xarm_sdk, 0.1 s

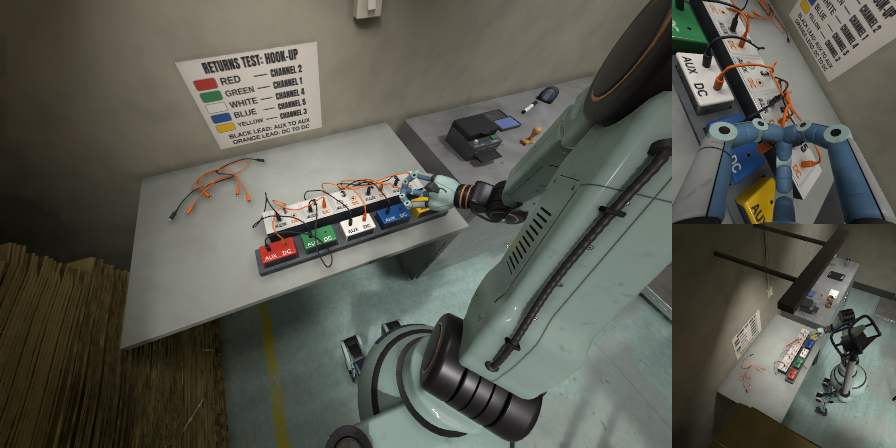R 389 -128 1009, 74 51 -45, 63 -75 19, 0, tips 0 -8 132, 3 3 134, -7 4 133. Base. Camera 39 189 1503, 51 -17 -85, -31 -95 0
arm.set_servo_cartesian([388.8, -128.3, 1009.2, 157.5, -61.0, 59.8])
arm.set_gripper_position(0)
arm.move_thumb(0.0, -8.4, 132.5)
arm.move_index(3.4, 2.7, 134.1)
arm.move_middle(-6.7, 3.8, 133.2)
base.move(0.0, 0.0, 0.0)

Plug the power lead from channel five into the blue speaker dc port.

arm.set_servo_cartesian([389.4, -128.6, 1009.9, 157.4, -60.9, 60.0])
arm.set_gripper_position(71)
arm.move_thumb(0.0, 5.9, 121.6)
arm.move_index(-17.2, -9.8, 112.6)
arm.move_middle(12.2, -7.2, 114.7)
base.move(0.2, -0.1, 0.0)
